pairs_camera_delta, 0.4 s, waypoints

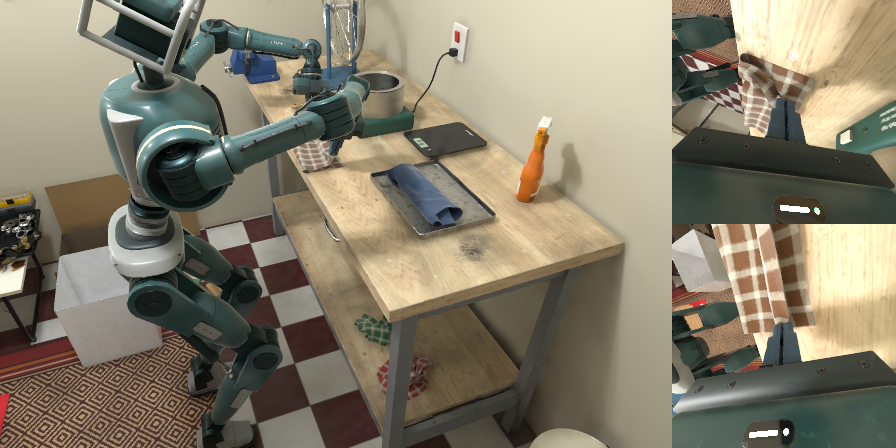R -7 -212 1441, -28 66 70, 92 -2 39, 2. L -80 -341 1610, -1 99 16, 92 -5 38, 2. Base. Camera 1647, -1 -79 -61

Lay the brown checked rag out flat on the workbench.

R: position x=+4 y=+10 z=+10 rotation rx=+1.2 ry=+2.4 rz=-3.5 grip=+2 | L: position x=+2 y=+9 z=+10 rotation rx=+2.0 ry=+1.9 rz=-2.6 grip=+2 | base forward=+0 left=+0 turn_left=+0.0
